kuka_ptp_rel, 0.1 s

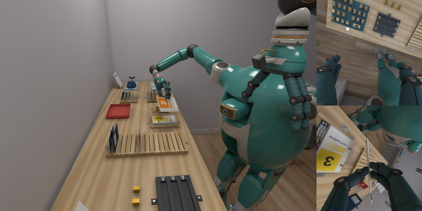R joints 93 114 -106 100 -21 80 48, 306 -396 185, -8 79 -60, -37 54 76, 0, tips 0 -7 144, 12 7 146, -12 7 146. L joints 11 140 27 104 -36 94 -57, 328 292 407, 0 0 -100, 0 -100 0, 126, tips 0 75 145, 12 -74 147, -12 -74 147. Torso joints 466. Base. Camera 707 560 580, -31 -86 -40, -94 34 0

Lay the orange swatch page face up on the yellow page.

R: PTP_REL {A1 -2.68, A2 -1.45, A3 -3.10, A4 -3.48, A5 6.02, A6 1.26, A7 -2.90}
